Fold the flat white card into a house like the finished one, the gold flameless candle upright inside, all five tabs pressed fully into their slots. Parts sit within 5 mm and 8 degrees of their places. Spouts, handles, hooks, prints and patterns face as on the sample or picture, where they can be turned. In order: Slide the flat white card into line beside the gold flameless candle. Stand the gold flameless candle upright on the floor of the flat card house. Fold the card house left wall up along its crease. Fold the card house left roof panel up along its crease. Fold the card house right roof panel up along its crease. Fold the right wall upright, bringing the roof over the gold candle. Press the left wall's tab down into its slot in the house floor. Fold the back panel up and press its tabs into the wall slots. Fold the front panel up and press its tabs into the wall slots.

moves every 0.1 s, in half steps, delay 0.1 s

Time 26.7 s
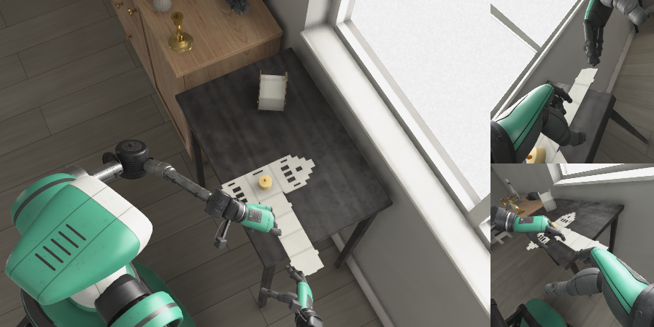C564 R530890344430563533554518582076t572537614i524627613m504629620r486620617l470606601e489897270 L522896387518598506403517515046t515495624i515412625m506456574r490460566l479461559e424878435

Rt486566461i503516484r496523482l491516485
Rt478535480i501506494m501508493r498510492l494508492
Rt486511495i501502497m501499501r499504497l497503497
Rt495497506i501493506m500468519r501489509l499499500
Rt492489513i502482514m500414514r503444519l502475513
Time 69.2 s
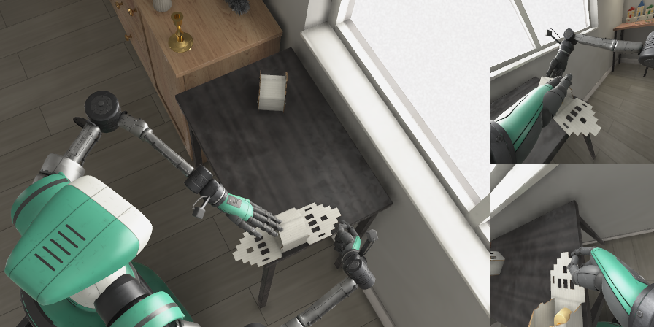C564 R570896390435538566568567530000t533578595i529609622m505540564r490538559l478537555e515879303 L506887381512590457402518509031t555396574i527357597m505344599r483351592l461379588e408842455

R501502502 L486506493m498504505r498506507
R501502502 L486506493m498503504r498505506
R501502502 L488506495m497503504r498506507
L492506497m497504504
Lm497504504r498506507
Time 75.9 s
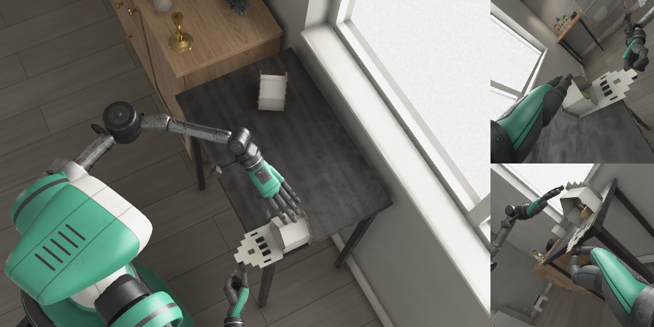C564 R491916360438500579579500562000t533578595i529610621m505540564r490538559l478537555e432903264 L525883407522598495441517579029t555396574i527357597m504347602r483355597l461379588e422844447

R504484499500502500500 L504528499
R506466498499504498500 L501520502
R504448502499506498500 L497514503m501500500
R507436508497510500500 Li500502503
R513434515496510498500i500499501 Li500503504m501502502
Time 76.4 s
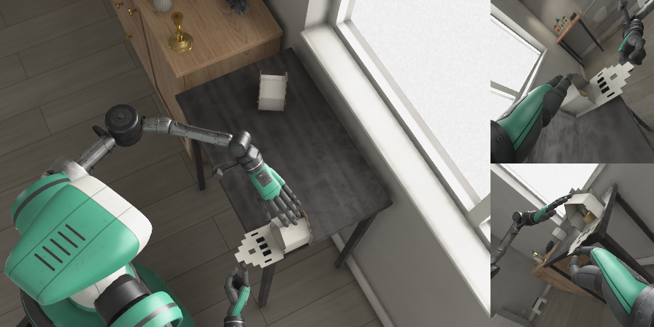C564 R492907360441501581581500559000t533578595i528610621m505540564r490538559l478537555e431901261 L526887407522597494442518579032t555396574i527354593m504345600r483355597l461379588e422847447

R519434518497510497500i501499501 Li500505505m501503503
R527438522499510498500i501500501 L500506500i500505506m501503504
R534444523499510498500 Li500505506
R541450528499512498500i501501499 Lm501503504l500501501
R546456531497512497500 Li500506506l499498497
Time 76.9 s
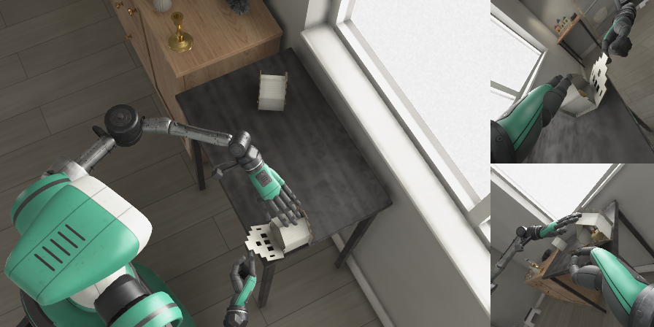C564 R500891366449505586586500551000t533578595i528609622m505540564r490538559l478537555e441902258 L526887407523597494442519579032t555396574i527354594m504345601r483355597l461379588e422847447

R552466532496512498500i502502499
R552474532497512500500 Li500506507
R548484527499510498500 Li501505506m501503503
R540492524499508498500i501502499
R529496517497506500500i500502499 L497508503i501507507m501503504
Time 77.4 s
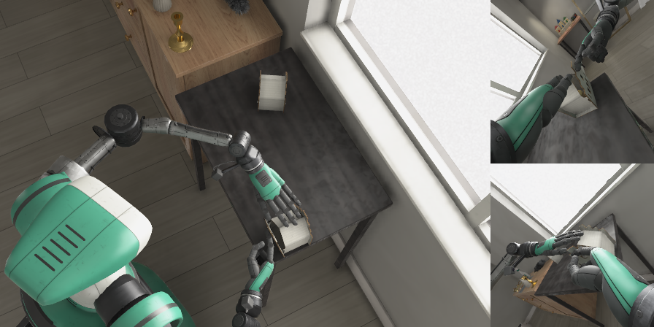C564 R513883374458507590591500542000t533578595i529609622m505540564r490538559l478537555e458903260 L526887407523597493442519579031t555396574i527355595m504346601r483355597l460379588e422847447

R521498511497504500500 L496508501i501507508
R511500506 Lm502504504
Ri500504498 L497508500m502504504
R499502498i500505498 L498508501i502507508
R495502497i500506498 L501508502i502508508m502503502
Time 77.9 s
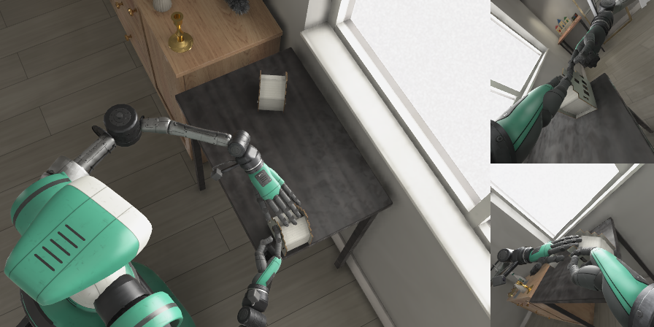C564 R516883376460508591591500540000t533578595i529607622m505540564r490538559l478537555e460903261 L526887407523597493442519579030t555396574i526356596m504347602r483355597l460379588e422847447

R492500497 L501506502
R489500494 L501506502m501502502
R486500493i499500500 Li502507507
R488500495i500498501 L500506503
R492500497i500497501 Ll500501501
